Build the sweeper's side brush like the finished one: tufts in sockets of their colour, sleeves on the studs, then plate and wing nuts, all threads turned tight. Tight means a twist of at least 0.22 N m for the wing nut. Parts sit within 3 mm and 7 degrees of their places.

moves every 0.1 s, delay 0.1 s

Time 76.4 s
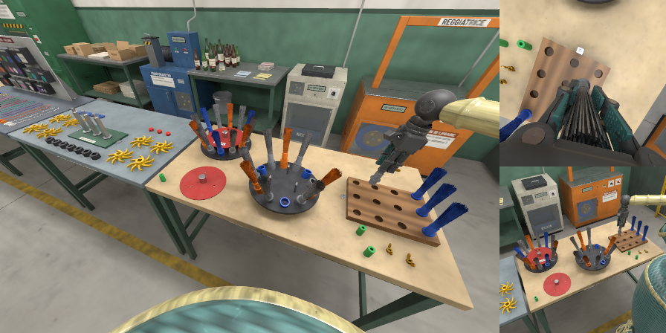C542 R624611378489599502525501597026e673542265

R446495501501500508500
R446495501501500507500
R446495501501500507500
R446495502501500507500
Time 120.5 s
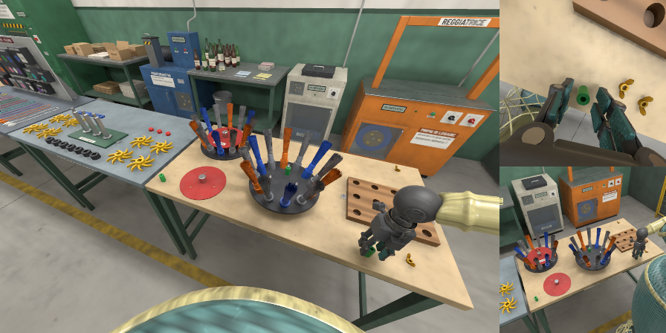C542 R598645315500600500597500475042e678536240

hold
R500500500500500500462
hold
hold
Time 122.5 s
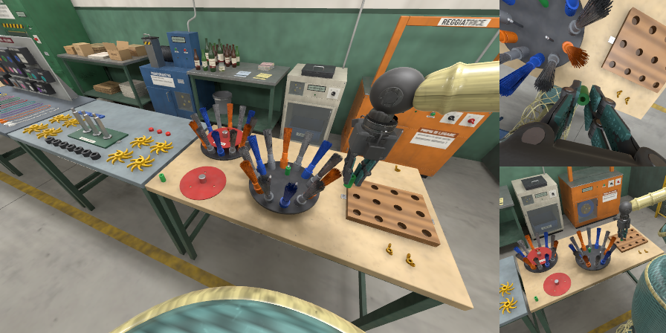C542 R571589344500600499597500475018e655503259

R465494538e468489542
R465501538e468493542
R467513536e470500542
R470524533
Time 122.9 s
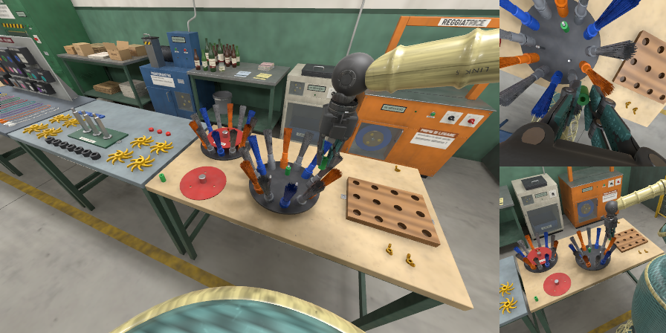C542 R555588360500600499597500475018e641498277

R477536526
R484544518
R491545510
R497541504
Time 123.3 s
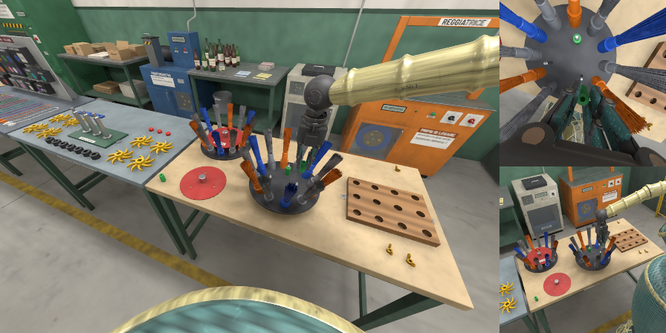C542 R546604370500600499597500475018e630502294

R500531501
R500521500
R500511499
hold
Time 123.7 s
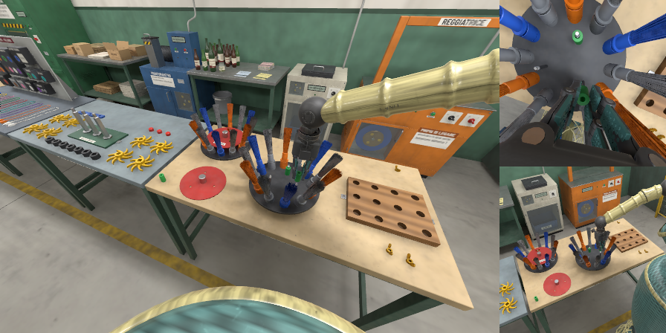C542 R545616371499600500597501475018e629507300

hold
hold
hold
R500502500
R500506500
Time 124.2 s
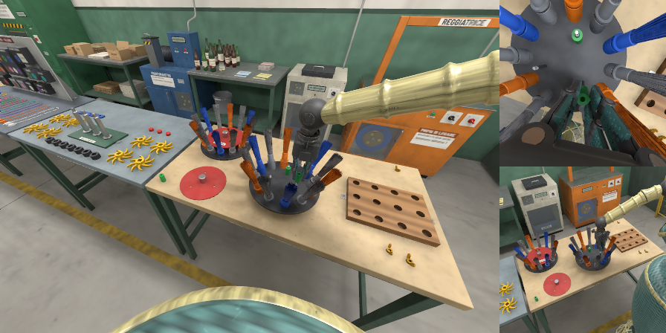C542 R545616371499600500597501475018e629507300

R500511500
R500515500
R500522500
R500529500
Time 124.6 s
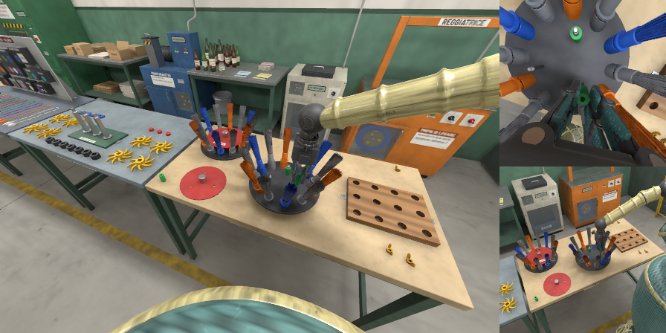C542 R545621371499600500597500475018e629509302

R500528500
R499520500
R499510500
hold
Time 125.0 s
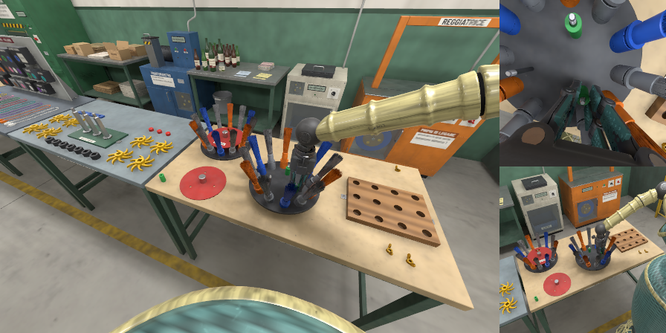C542 R545632371500600500597500475018e627513306

R500500500
hold
R500500500500500500518
hold
hold
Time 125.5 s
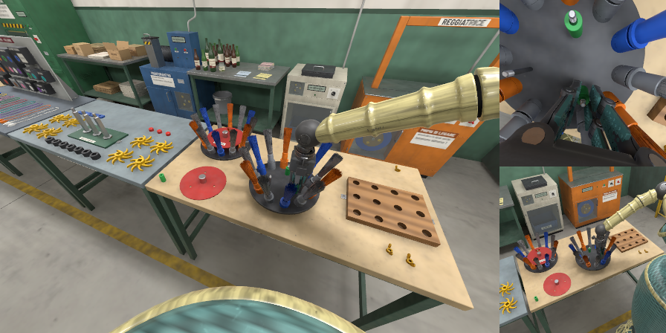C542 R545632371499600500597501475018e628514306

hold
R500498500
R500490500
R500479500
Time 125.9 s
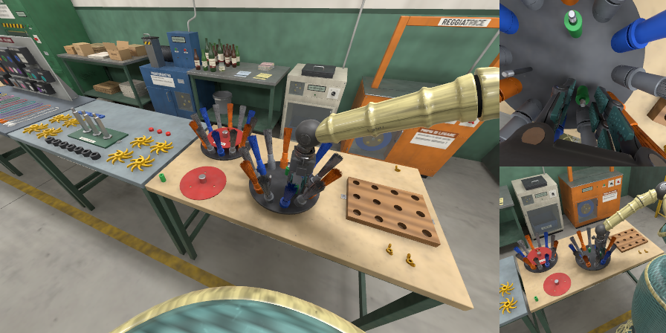C542 R545632371499600500597501475036e628514306

R498466499500497500500
R498460499500495500500
R499473500
R499491500
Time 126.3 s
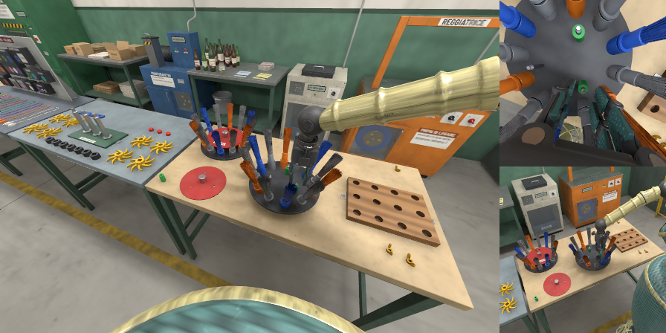C542 R545619371499600500598501479036e629508301

hold
hold
R500500500
hold
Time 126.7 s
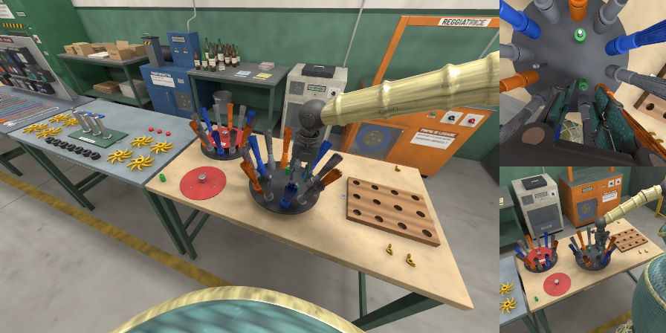C542 R545617371499600500598501479036e629508300

R501501500
B500500502
R502499499 B500500504
R502499499 B500500506
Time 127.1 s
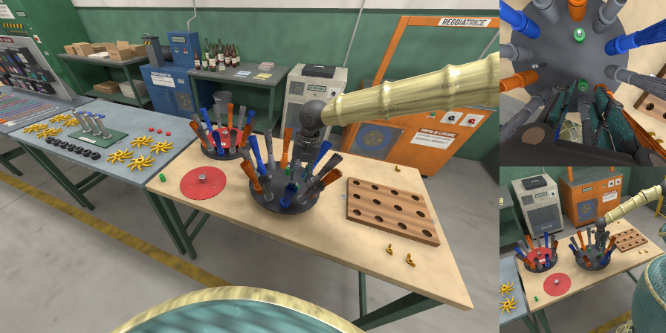C542 R545617371499600500598501479036e629508300

R504500498500501499500 B500500508
R505500498 B500500510
R507500498500502500500 B500500512
R509500497 B500500514
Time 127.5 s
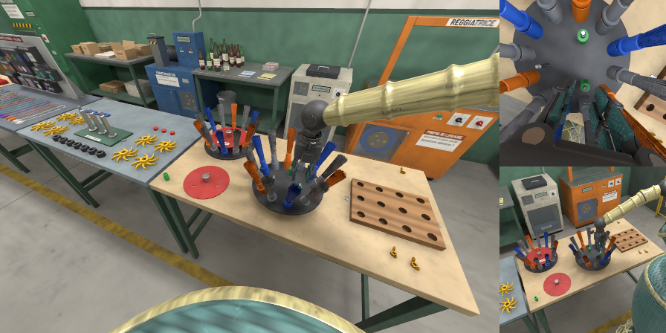C542 R547617370500600500598500478036e630507299

R511500496500502500500 B500500515
R513500495500503500500 B500500516
R515500494500503500500 B500500518
R516500493500503500500 B500500520
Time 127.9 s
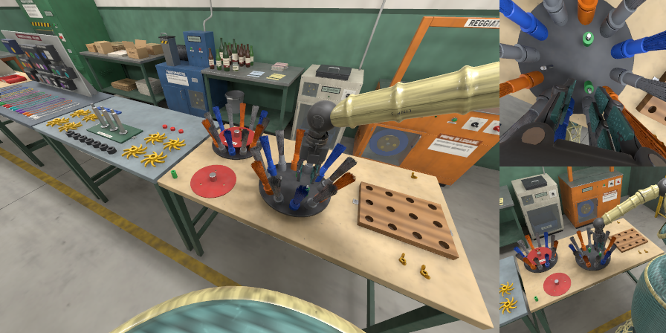C542 R552617369500600500597500475036e634507296

R518500493500503500500 B500500521
R519499492500504500500 B500500521
R520499491500504500500 B500500522
R521500490500504500500 B500500523
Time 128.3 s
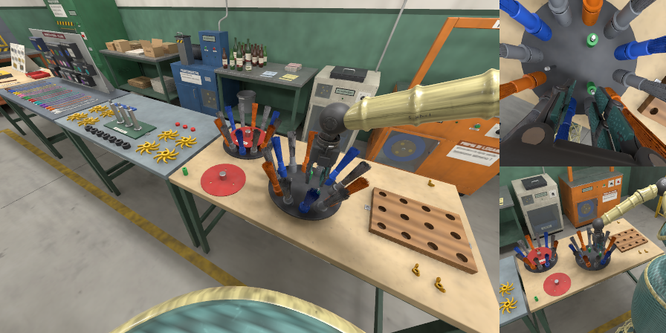C542 R560617366499600500595501470036e639507290

R521500490500504499500e516504484 B501500524
R522500490499504499500e515504484 B501500524
R522500489499505500500 B500500524
R522500487500505500500 B500500524
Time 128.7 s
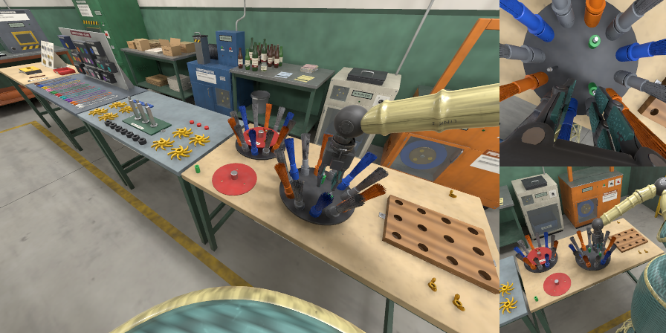C542 R570617362500600500593500464036e646509282

R522499486500504500500 B500500523
R522500487500504500500 B500500523
R521500487500505500500 B500500523
R521500487500505500500 B500500522
